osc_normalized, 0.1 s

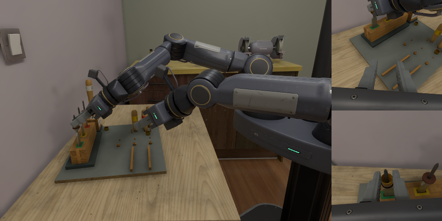R 737 -347 158, 76 -34 -55, -41 -91 0, 19. L 594 -139 191, 32 -77 -55, -92 -38 0, 31. Base. Camera 833 378 436, -48 -80 -35, -85 52 -3

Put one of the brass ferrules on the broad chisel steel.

[0.000, 0.000, 0.000, 0.000, 0.000, 0.000, 0.36, 0.000, 0.000, 0.000, 0.000, 0.000, 0.000, 0.43, 0.000, 0.000, 0.000]
